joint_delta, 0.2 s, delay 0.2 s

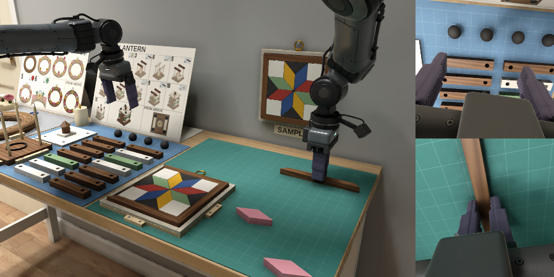R joints 17 51 -46 75 -56 -30 -3, 369 -417 827, 1 0 -100, 100 -1 1, 16. L joints -22 7 -12 118 -4 -86 11, 326 186 940, 16 -2 -99, -11 -99 0, 94. Torso joints 788. Base. Camera -453 -603 1219, 80 49 -35, 52 -85 -1

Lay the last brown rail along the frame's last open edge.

R490525520565456488568492
